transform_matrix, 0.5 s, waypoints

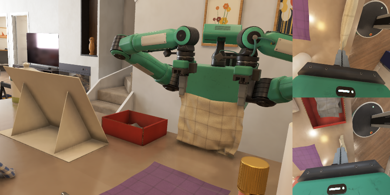R 484 17 1128, 0 0 -100, -100 0 0, 2. L 487 239 1126, 1 0 -100, -100 1 -1, 2. Base. Camera 1329 427 1286, -81 -55 -20, -57 82 6
right matrix: -0.001 -1.000 -0.001 0.484 -1.000 0.001 0.002 0.017 -0.002 0.001 -1.000 1.128; gripper: 0.002
left matrix: -0.007 -1.000 0.008 0.487 -1.000 0.007 0.001 0.239 -0.001 -0.008 -1.000 1.126; gripper: 0.002
base: 0.000 0.000 0.000

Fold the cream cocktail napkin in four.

right matrix: -0.001 -1.000 0.001 0.514 -1.000 0.001 0.002 0.017 -0.002 -0.001 -1.000 1.104; gripper: 0.000
left matrix: -0.007 -1.000 0.009 0.517 -1.000 0.007 0.001 0.240 -0.001 -0.009 -1.000 1.102; gripper: 0.000
